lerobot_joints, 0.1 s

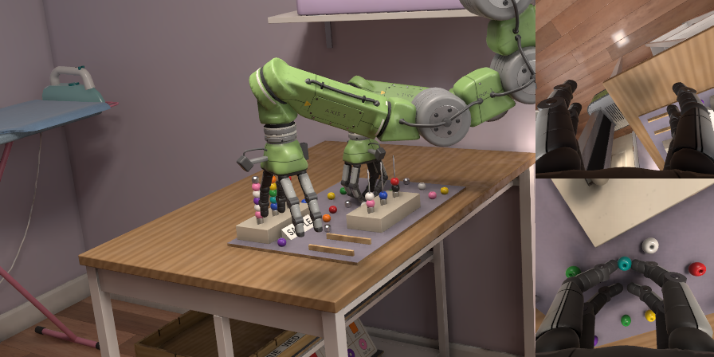R joints -12 4 34 62 137 124 89, 521 -101 23, 0 0 -100, 49 87 0, 16, tips 19 -16 147, 18 16 146, -18 10 144, -18 -11 144. L joints 36 -17 74 58 115 154 -133, 408 435 157, 0 0 -100, 84 -54 0, 126, tips 18 74 147, 18 -74 147, -18 -74 147, -18 74 147. Torso joints 691. Base. Camera -432 1773 676, 53 -80 -27, -85 -52 -11
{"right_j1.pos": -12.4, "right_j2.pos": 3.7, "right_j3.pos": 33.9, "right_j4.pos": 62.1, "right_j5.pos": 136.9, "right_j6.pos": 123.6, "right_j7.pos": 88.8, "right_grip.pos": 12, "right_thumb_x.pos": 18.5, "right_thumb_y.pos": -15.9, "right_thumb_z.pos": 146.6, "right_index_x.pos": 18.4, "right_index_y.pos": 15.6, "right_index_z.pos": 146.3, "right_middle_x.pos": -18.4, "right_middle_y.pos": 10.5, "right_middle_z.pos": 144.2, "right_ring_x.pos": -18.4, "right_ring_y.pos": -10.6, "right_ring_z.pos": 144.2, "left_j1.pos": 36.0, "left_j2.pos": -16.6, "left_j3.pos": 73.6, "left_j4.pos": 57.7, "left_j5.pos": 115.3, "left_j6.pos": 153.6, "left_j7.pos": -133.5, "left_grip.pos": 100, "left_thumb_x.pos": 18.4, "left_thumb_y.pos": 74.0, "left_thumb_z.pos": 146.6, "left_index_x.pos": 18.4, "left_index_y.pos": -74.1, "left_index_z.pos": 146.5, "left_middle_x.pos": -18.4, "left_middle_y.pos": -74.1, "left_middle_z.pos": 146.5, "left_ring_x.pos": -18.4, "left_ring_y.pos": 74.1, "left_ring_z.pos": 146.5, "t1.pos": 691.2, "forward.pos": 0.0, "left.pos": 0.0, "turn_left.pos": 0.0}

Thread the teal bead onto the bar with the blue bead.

{"right_j1.pos": -12.5, "right_j2.pos": 3.7, "right_j3.pos": 33.7, "right_j4.pos": 62.1, "right_j5.pos": 137.1, "right_j6.pos": 123.3, "right_j7.pos": 88.9, "right_grip.pos": 0, "right_thumb_x.pos": 18.5, "right_thumb_y.pos": -9.1, "right_thumb_z.pos": 144.6, "right_index_x.pos": 18.4, "right_index_y.pos": 7.7, "right_index_z.pos": 143.7, "right_middle_x.pos": -18.4, "right_middle_y.pos": 8.0, "right_middle_z.pos": 143.5, "right_ring_x.pos": -18.4, "right_ring_y.pos": -9.0, "right_ring_z.pos": 143.4, "left_j1.pos": 36.0, "left_j2.pos": -16.6, "left_j3.pos": 73.6, "left_j4.pos": 57.6, "left_j5.pos": 115.3, "left_j6.pos": 153.6, "left_j7.pos": -133.5, "left_grip.pos": 100, "left_thumb_x.pos": 18.4, "left_thumb_y.pos": 74.0, "left_thumb_z.pos": 146.6, "left_index_x.pos": 18.4, "left_index_y.pos": -74.1, "left_index_z.pos": 146.5, "left_middle_x.pos": -18.4, "left_middle_y.pos": -74.1, "left_middle_z.pos": 146.5, "left_ring_x.pos": -18.4, "left_ring_y.pos": 74.1, "left_ring_z.pos": 146.5, "t1.pos": 691.1, "forward.pos": 0.1, "left.pos": 0.0, "turn_left.pos": 0.0}
